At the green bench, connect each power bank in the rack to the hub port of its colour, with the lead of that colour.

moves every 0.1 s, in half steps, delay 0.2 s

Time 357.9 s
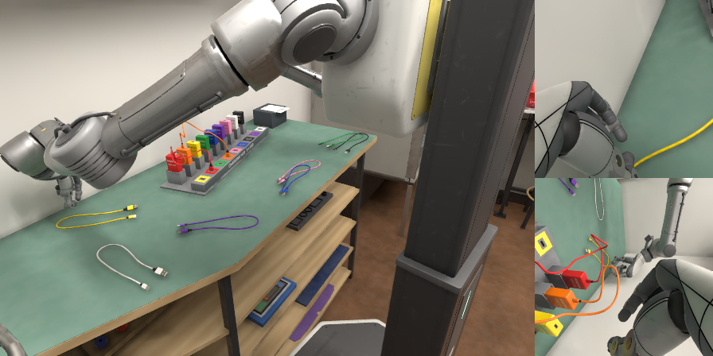C528 R447578524433564536453500412011t515531635i517570636m507547580r489544571e572575532 L360626460500600500515500401006t517465622i519433624m507453580r489457572e429555383

L504518499
L504528499
L504532499498500500500
L506528501
L506522499
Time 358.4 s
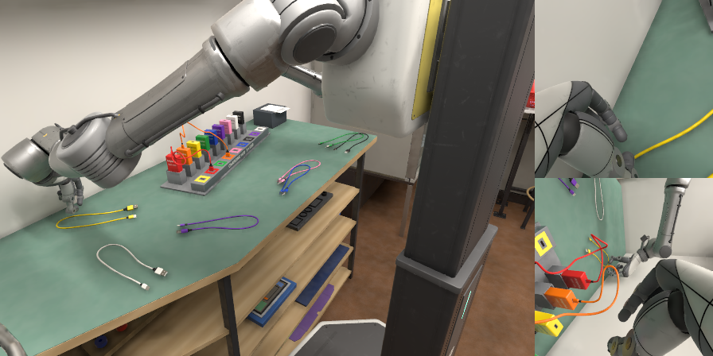C528 R447578524433564537453500412011t515531635i517570636m507547580r489544571e572575532 L360632459500600500515500401006t517465622i519433624m507453580r489457572e430556386

L504514499
L504508499
L504502499
hold
hold
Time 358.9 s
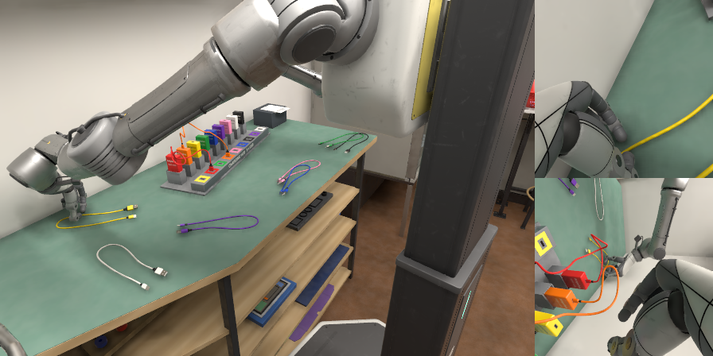C528 R447578524433564537453500412011t515531635i517570636m507547580r489544571e572575532 L360637460500600500514500401005t517465622i519434624m507453580r489457572e431557391

Lt500499500i500502500
Lt501496500i500505500
hold
Lt500496500i500505500
Lt501496500i501505500
Lt501496500
Lt501496500i501504500
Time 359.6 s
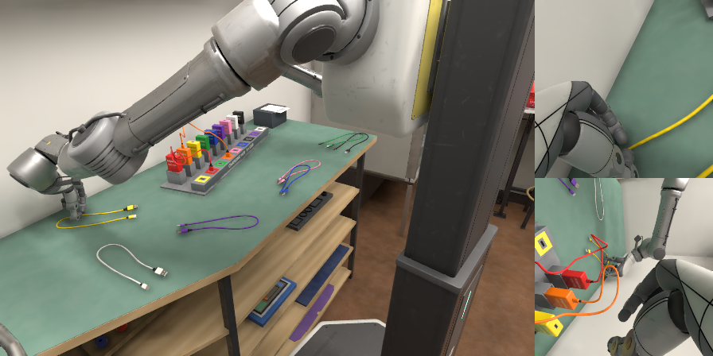C528 R447578524433564536453500412011t515531635i517570636m507547580r489544571e572575532 L360637460500600500514500401000t518461622i519438623m507453580r489457572e431557391

Lt501496500i500504500
Lt500498499i500502499r500500499
L504490499t501488495i502511494m500500497r500500497
L504480499t503477488i505521486
L504464499t504470483i506527479m500500496r500500497
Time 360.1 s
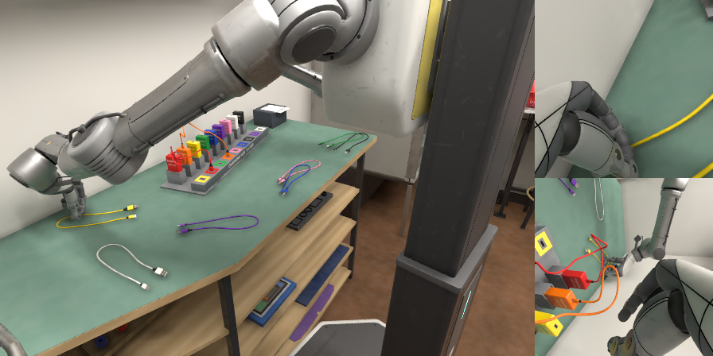C528 R447578524433564536453500412011t515531635i517570636m507547580r489544571e572575532 L360637460500600500514500401000t519456622i520443623m507453580r489457572e431557391

L504452499t504471483m500500497r500500497
L504446499t504470482m500500497r500500497
L504450499t504470482i506527478m500500497r500500497
L504462499t504470482m500500497r500499497
L504474499t504470482m500500497r500499497
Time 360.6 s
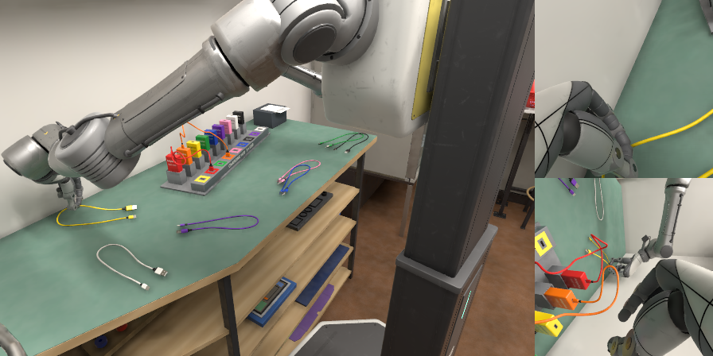C528 R447577524433564536453500412011t515531635i517570636m507547580r489544571e572575532 L360628459500600499515499401000t519456622i520444624m507453575r489456567e430555384

L504484499t504470482m500500497r500499497
Lt504470482m500500497r500499497
Lt504470482m500500497
Lt504470482m500499498r500499499
Lt504470482m500499498r500499499
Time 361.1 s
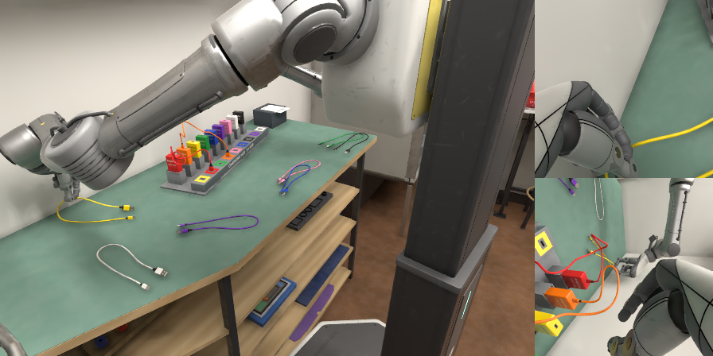C528 R447578524433564536453500412011t515531635i517570636m507547580r489544571e572575532 L360622459500600499515499401000t519456622i520444624m507453571r489455562e429554381

Lt504470482m500499499
L504494501t504470482e495492509
L506486501t504470482
L508476499502498498500t504470482
L512470498501498496500t504470482
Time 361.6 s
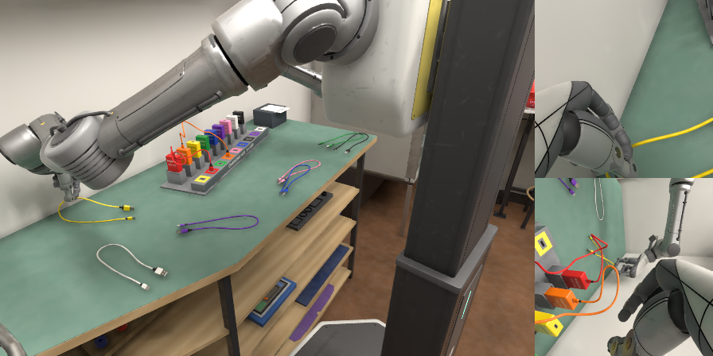C528 R447578524433564536453500412011t515531635i517570636m507547580r489544571e572575532 L360622459500600499515499401000t519456622i520444624m507452568r489454560e428553381

L516456499501498496500t504470482
L520444499503496493500t504470482
L522434498505494491500t504470482
L524424500505494491500t504470482
L528416499502494489500t504470482
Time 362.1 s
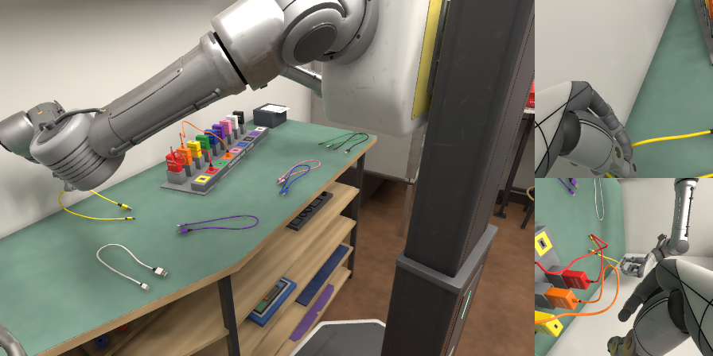C528 R447578524433564536453500412011t515531635i517570636m507547580r489544571e572575532 L363614459503600501516500401000t519456622i520444624m507452568r489454560e427551375

L531406501504492487500t504470482
L533400501504492487500t504470482
L533400501504492487500t504470482
L533402505504492487500t504470482e490462486
L534406513506492487500t504470482e489462492
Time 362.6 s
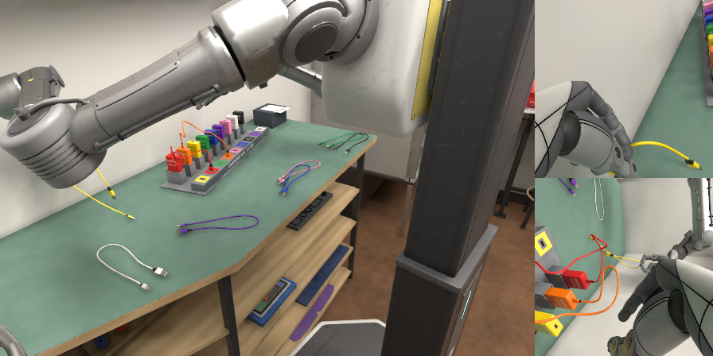C528 R447578524433564536453500412011t515531635i517570636m507547580r489544571e572575532 L370592460512599505523502403000t519456622i520444624m507452568r489454560e425543365

L534412521506492487500t504470482
L535418529504492487500t504470482
L534422537504492487500t504470482
L538428546506492487500t504470482
L540434556506492487500t504470482
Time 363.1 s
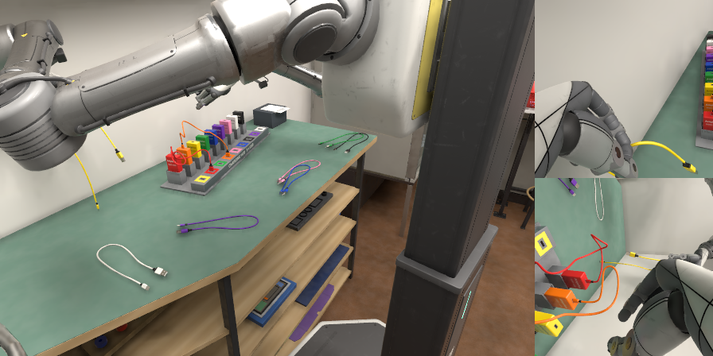C528 R447578524433564536453500412011t515531635i517570636m507547580r489544571e572575532 L380565464523597511532503405000t519456622i520444624m507452568r489454560e423534363

L539440565504492487500t504470482
L540446572504492487500t504470482
L541452578506492489500t504470482
L544458582506492489500t504470482
L544462582504492489500t504470482
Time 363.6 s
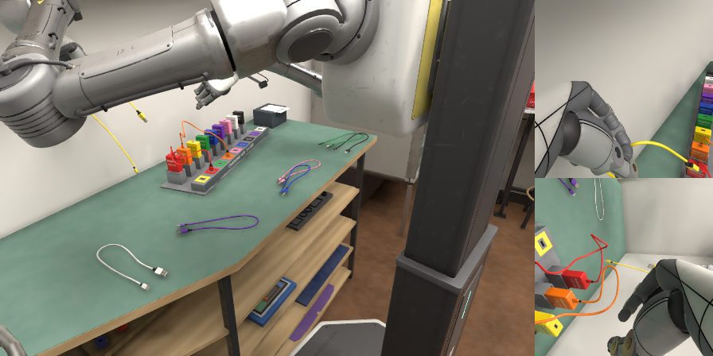C528 R447578524433564537453500412011t515531635i517570636m507547580r489544571e572575532 L389549478533593517539502408000t519455622i520444624m507452568r489454560e420530373

L546464584505492491500t504470482
L548470585505492491500t504470482
L548474583505494491500t504470482
L550478583503494493500t504470482
L553482578503494493500t504470482
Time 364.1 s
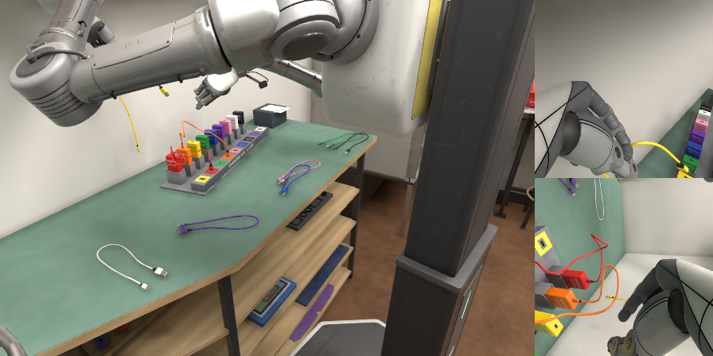C528 R447578524433564537453500412011t515531635i517570636m507547580r489544571e572575532 L402538504542588524547502412000t519455622i520444624m507452568r489454560e419529392

L560484571503496493500t504470482
L562486559503496495500t504470482
L560490545503496495500t504470482
L554490536503496495500t504470482
L549492526504496497500t504470482
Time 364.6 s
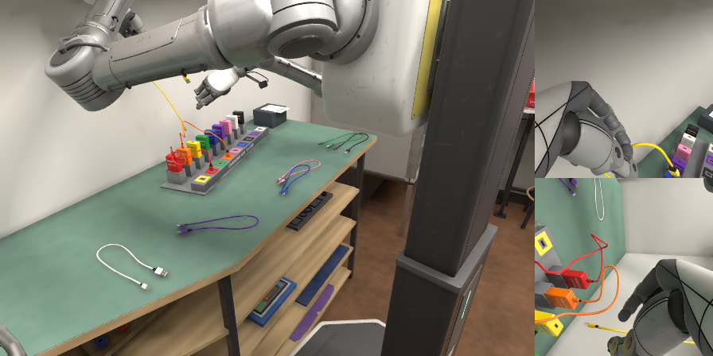C528 R447578524433564536453500412011t515531635i517570636m507547580r489544571e572575532 L417533525546584527551500414000t519455622i520444624m507452568r489454560e422529409

L545494517502498498500t504470482
L539496506502498498500t504470482
L532496499t504470482
L525496494t504470482
L517496493500500498500t504470482
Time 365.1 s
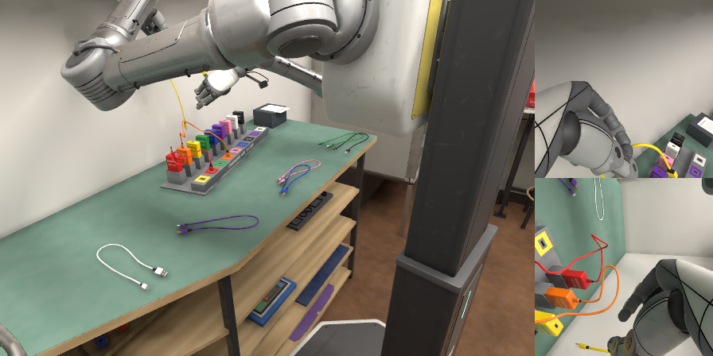C528 R447578524433564536453500412011t515531635i517570636m507547580r489544571e572575532 L429532532548582530554500416000t519455622i520444624m507452568r489454560e425531415

Lt504470482
Lt504470482
Lt504470482
Lt504470482
Lt504470482
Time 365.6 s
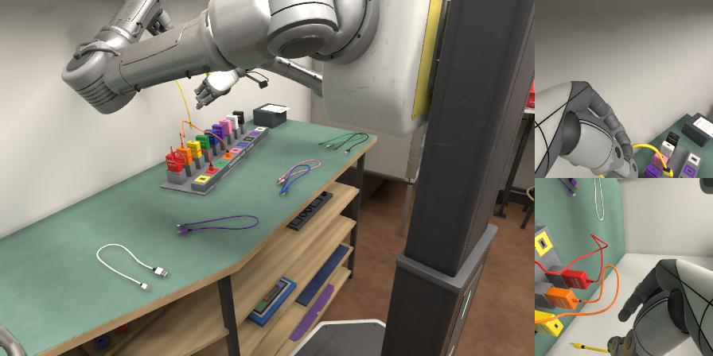C528 R447578524433564536453500412011t515531635i517570636m507547580r489544571e572575532 L433531531549582531554500416000t519455622i520444624m507452568r489454560e425532414

Lt504470482
R502498498 L502500498t504470482
Lt504470482
R502498498 Lt504470482
Lt504470482
